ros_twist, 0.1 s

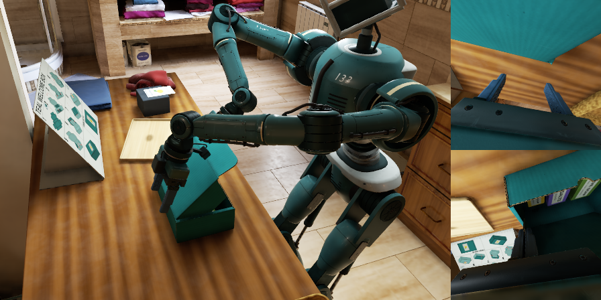R 492 -85 123, 74 2 -68, 1 100 4, 2. L 638 104 129, 36 1 -93, -3 100 0, 80. Base. Camera 761 869 778, -30 -78 -55, -94 34 3

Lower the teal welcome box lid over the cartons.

right_twist: {linear: {x: 0.003, y: 0.000, z: 0.002}, angular: {x: 0.02, y: -0.06, z: 0.00}}
right_gripper: {position: 0.012}
left_twist: {linear: {x: -0.011, y: -0.104, z: -0.129}, angular: {x: 0.00, y: 0.00, z: 0.00}}
left_gripper: {position: 0.090}
cmd_vel: {linear: {x: 0.000, y: 0.000}, angular: {z: 0.00}}
